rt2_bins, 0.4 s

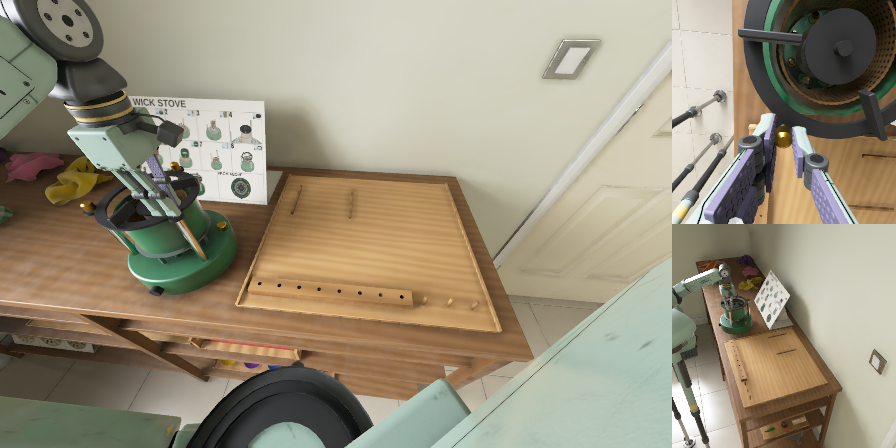R 648 78 233, 0 0 -100, 88 -48 0, 15. Base. Head -28 46. Camera 227 -38 507, 61 -33 -72, -47 -88 0

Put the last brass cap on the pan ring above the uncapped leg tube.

0 128 128 122 128 128 128 238 128 128 128 128 128
